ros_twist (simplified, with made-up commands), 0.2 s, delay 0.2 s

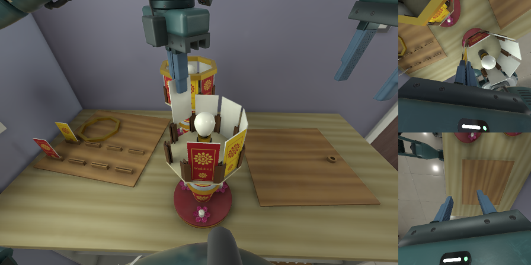R 382 -211 372, 0 0 -100, 93 37 0, 56. L 411 80 337, 0 -1 -100, -68 -74 0, 1. Base. Head 6 41. Camera 113 9 483, 75 8 -66, 11 -99 0

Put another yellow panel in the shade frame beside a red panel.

right_twist: {linear: {x: 0.000, y: 0.000, z: 0.000}, angular: {x: 0.00, y: 0.00, z: 0.00}}
right_gripper: {position: 0.056}
left_twist: {linear: {x: 0.004, y: -0.001, z: -0.094}, angular: {x: 0.00, y: 0.00, z: 0.00}}
left_gripper: {position: 0.000}
cmd_vel: {linear: {x: 0.000, y: 0.000}, angular: {z: 0.00}}
head: {pan: 0.00, tilt: 0.00}
